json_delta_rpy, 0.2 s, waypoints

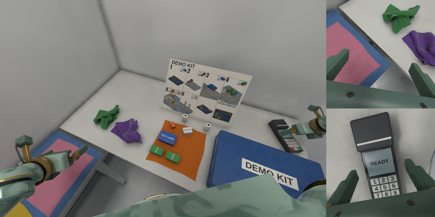R 286 -717 55, 24 -4 -97, -14 -99 1, 85. L 353 298 178, 67 1 -74, -1 -100 -2, 110. Base. Head -12 52. Camera 115 -15 648, 61 -12 -78, -20 -98 0

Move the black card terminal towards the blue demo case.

{"right": {"position": {"x": 6.0, "y": -1.3, "z": -18.4}, "rotation": {"roll": -0.1, "pitch": 0.0, "yaw": -0.1}}, "left": {"position": {"x": 0.1, "y": 0.1, "z": -0.1}}}
